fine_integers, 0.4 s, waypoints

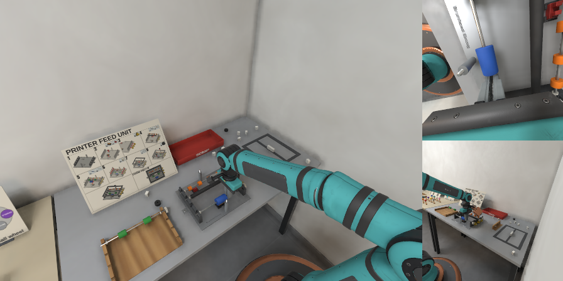R 453 -110 48, 0 -1 -100, 96 -28 0, 5. Camera 143 375 793, 51 -61 -61, -78 -63 -1
45270,-11016,4817,25042,18872,-11,504

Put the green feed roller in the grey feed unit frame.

45252,-10999,5259,25161,18874,-19,1604
